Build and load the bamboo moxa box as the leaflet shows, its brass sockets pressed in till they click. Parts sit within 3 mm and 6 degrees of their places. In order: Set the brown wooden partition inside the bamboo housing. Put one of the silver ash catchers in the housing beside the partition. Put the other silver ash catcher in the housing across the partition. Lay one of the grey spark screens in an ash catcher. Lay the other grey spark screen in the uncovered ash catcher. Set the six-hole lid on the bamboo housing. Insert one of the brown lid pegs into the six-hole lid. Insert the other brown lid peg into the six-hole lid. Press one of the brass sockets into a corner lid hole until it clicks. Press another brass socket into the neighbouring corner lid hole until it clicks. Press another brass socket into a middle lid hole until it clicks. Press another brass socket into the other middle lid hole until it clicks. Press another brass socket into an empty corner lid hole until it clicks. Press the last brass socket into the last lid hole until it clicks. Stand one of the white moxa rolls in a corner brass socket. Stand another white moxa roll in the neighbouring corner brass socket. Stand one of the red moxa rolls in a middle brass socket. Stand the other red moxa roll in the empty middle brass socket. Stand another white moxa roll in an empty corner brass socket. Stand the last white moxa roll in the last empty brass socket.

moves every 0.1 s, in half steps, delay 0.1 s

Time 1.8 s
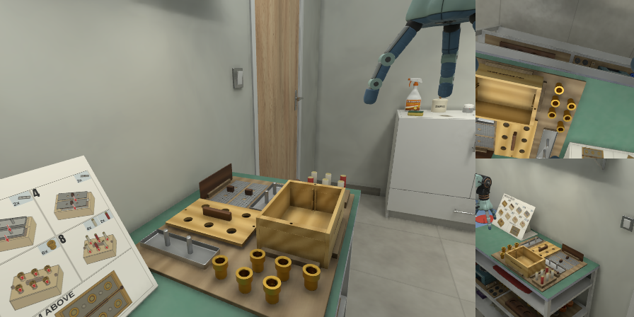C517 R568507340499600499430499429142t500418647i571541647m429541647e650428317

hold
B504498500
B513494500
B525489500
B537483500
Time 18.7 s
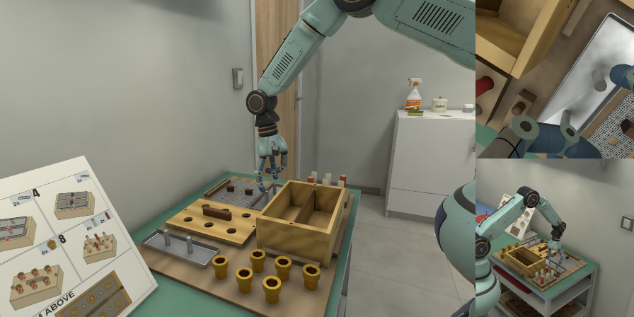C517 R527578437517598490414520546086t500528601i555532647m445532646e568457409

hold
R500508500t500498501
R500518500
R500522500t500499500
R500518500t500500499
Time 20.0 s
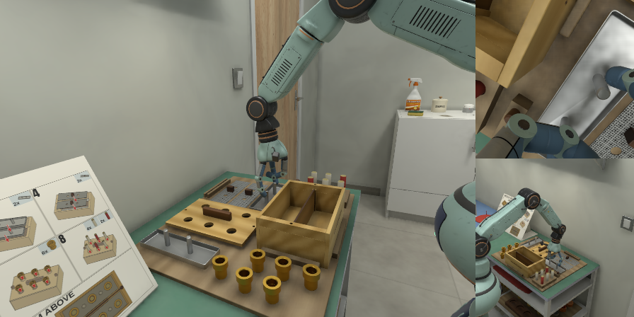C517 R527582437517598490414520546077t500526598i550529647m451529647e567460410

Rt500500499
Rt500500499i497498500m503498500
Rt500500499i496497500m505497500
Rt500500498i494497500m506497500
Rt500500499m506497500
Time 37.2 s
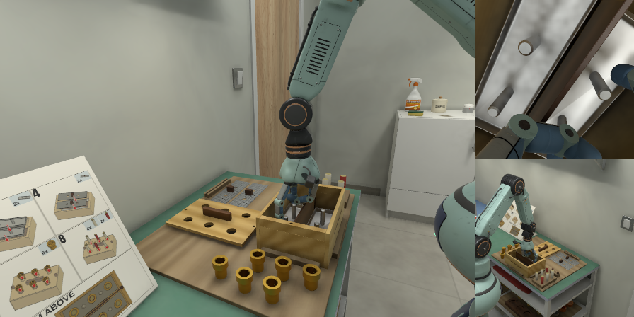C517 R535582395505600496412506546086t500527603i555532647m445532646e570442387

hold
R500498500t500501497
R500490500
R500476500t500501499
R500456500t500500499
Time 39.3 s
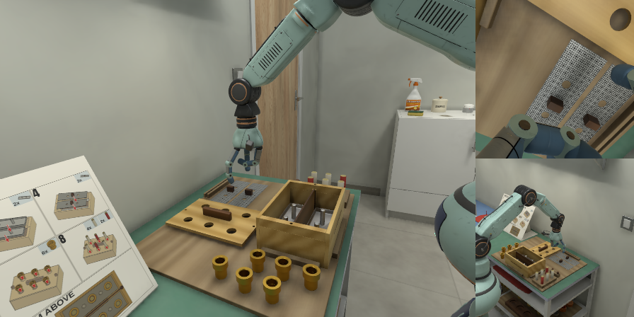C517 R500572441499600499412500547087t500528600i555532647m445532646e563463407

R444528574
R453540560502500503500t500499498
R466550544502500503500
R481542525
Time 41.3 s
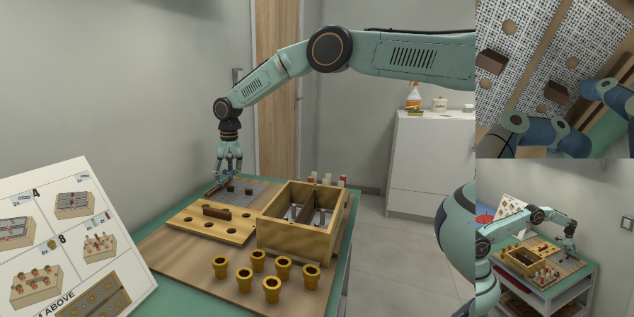C517 R488584458497600501412496547040t500522611i527515648m472516647e557487414

Rt500500502
Rt500500502
R500502500t500500503
R502508499m501499500
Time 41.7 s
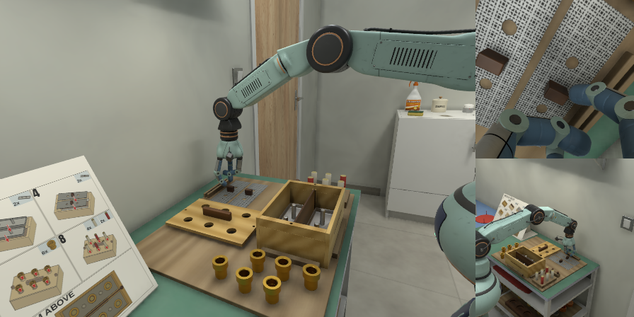C517 R488584458497600501412496547030t500522614i521512647m480512647e557487414

R500516497t500500503i499500500
R499520498
R500520500t500500502
R501512502
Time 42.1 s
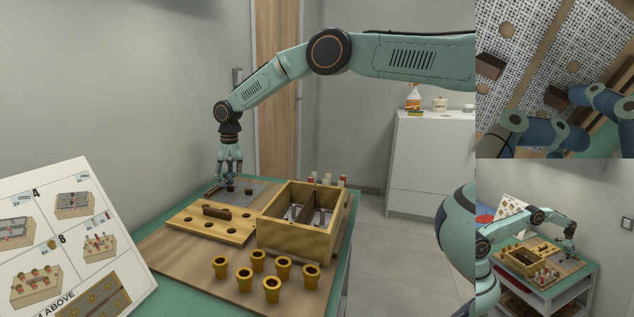C517 R488588457497600501412497547029t500522617i520512647m480511647e556489414

Rt500500499
R500500500t500500499
hold
Rt500500501i494496500m506497501
Ri494497501
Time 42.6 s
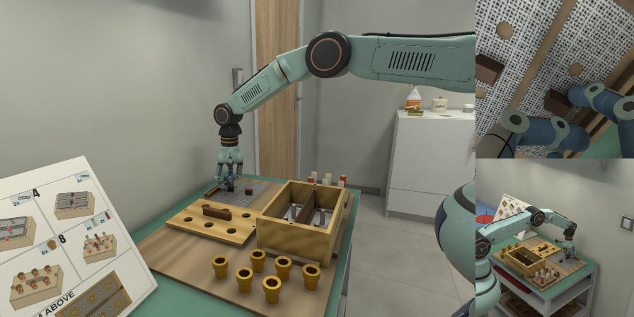C517 R488589458497600501412496547029t500522617i520511647m480511647e556490414

Ri494497501m506497501
Ri494496499m506496499
hold
Rt500500499i493496498m506496498
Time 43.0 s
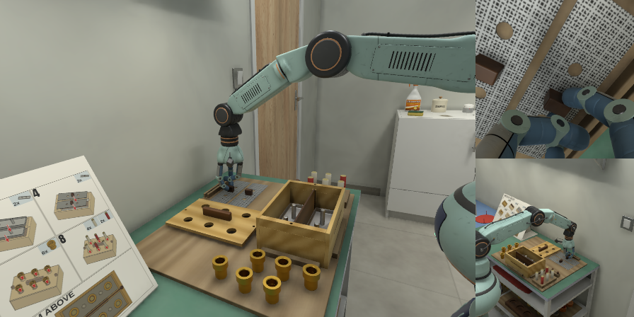C517 R488589458497600501412496547019t500522618i514507648m486507648e556490414

Ri490496497m509496497
Ri489497496m512496495
Rt500500501i487497495m514497494
Ri486499493m515499493
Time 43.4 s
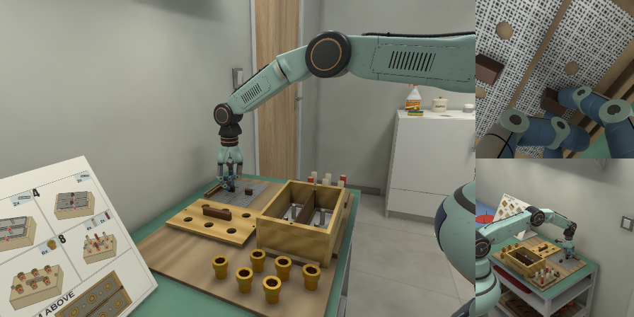C517 R488589458497600501412496547017t500522617i512505648m487505648e556490414

Ri485500493m516501493
hold
hold
R500488500
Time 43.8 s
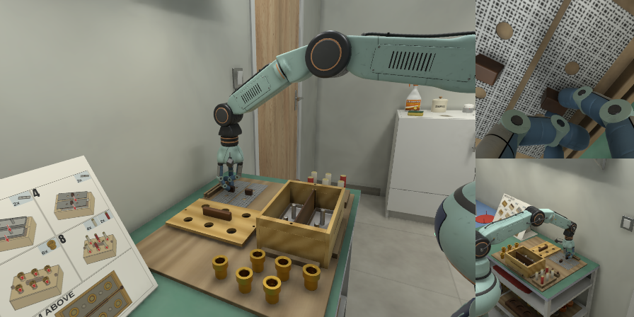C517 R488589458497600501412496547017t500522618i512506648m488506648e556490414

R499476498
R504456495
R510442487
R524434469
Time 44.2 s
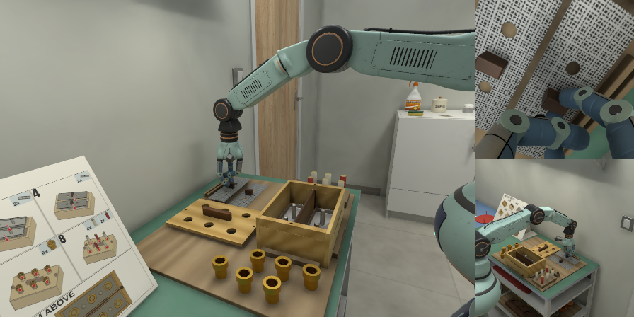C517 R488582457496600501412496547017t500522618i513506648m488507648e558482413

R538436448
R548446432
R553462425
R555474424
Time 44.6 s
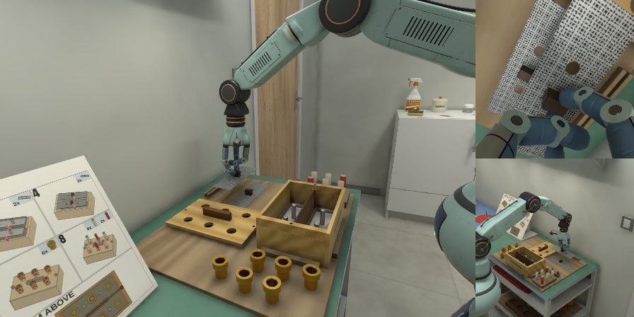C517 R497569444496600502412496547017t500522618i513506648m488507648e564459405

R555480421
R557484417
R559486419
R557486420
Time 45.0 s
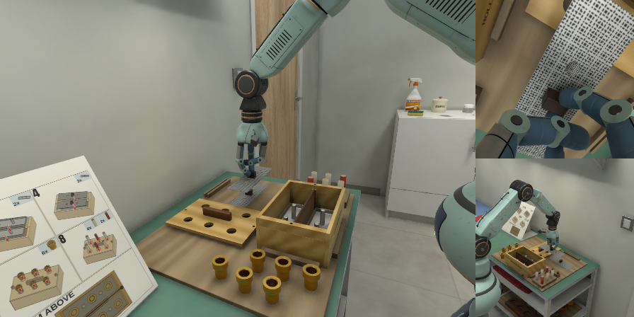C517 R509565427496600502412496547017t500522618i513506648m488507648e572444396

R558486422
R557488420
R555490421
R552498429
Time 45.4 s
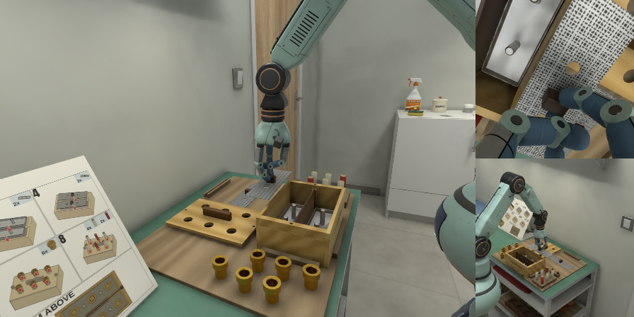C517 R522563409496600502412496547017t500522618i513506648m488507648e579434387

R543506441
R526514465
R512518483
R504514495
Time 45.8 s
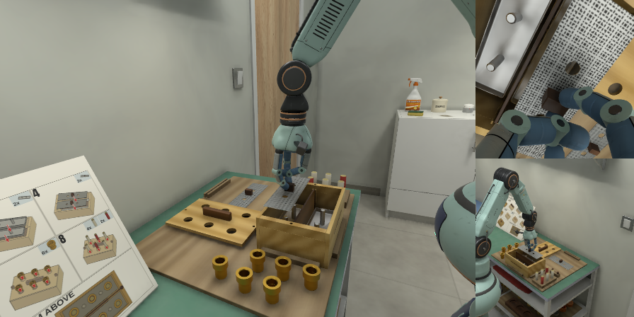C517 R529564398497600502412496547017t500522618i513506648m488507648e581432383

hold
hold
hold
R498502501498502501500
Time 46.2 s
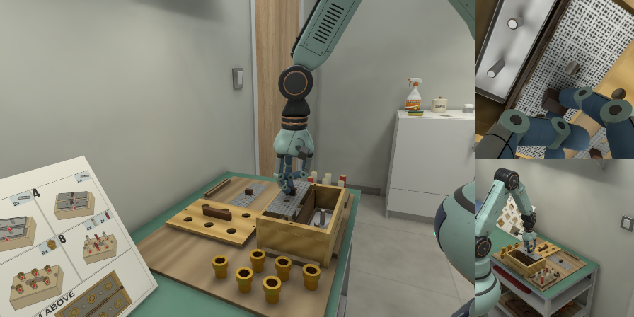C517 R530566398497600501412497547017t500522618i513506648m488507648e580433383

R498508501498504501500
R498514501
R500518500
R500522500
